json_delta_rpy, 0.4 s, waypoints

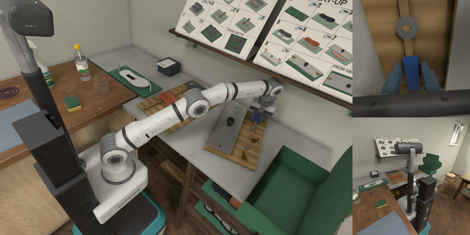R 714 -352 31, 14 3 -99, -27 96 -1, 32. Base. Camera -182 -516 711, 57 46 -68, 68 -73 8

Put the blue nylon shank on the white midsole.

{"arm": {"position": {"x": 0.0, "y": 0.0, "z": 4.0}, "grip": 0.11}}
